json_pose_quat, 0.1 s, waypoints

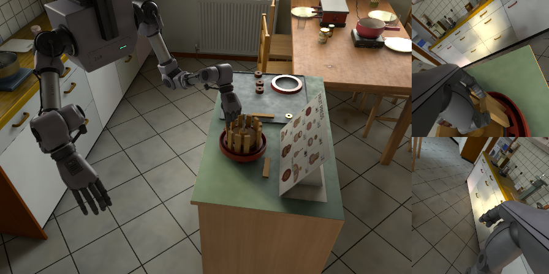R 592 -425 1182, 0 0 -100, 100 0 0, 96, tips 15 -12 123, 26 105 124, 5 106 125, -16 106 122, -40 102 103. L 504 260 972, 4 1 -100, -87 49 -3, 11, tips 14 -29 124, 22 -65 125, 5 -45 63, -12 -43 56, -28 -40 51. Base. Camera 1247 -609 1929, -53 52 -67, 72 70 -3
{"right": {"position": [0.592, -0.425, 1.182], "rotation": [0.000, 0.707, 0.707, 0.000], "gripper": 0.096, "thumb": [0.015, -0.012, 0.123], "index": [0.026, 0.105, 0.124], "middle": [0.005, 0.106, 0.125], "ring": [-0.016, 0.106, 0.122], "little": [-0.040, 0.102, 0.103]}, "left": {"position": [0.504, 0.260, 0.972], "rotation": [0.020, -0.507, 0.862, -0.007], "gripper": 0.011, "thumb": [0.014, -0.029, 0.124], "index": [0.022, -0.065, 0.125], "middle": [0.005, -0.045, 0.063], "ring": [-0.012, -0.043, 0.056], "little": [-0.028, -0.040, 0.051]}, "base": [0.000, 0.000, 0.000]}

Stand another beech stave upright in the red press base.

{"left": {"position": [0.501, 0.257, 0.970], "rotation": [0.020, -0.514, 0.857, -0.013], "gripper": 0.000, "thumb": [0.015, -0.036, 0.123], "index": [0.021, -0.059, 0.123], "middle": [0.005, -0.045, 0.064], "ring": [-0.012, -0.042, 0.057], "little": [-0.027, -0.040, 0.052]}}
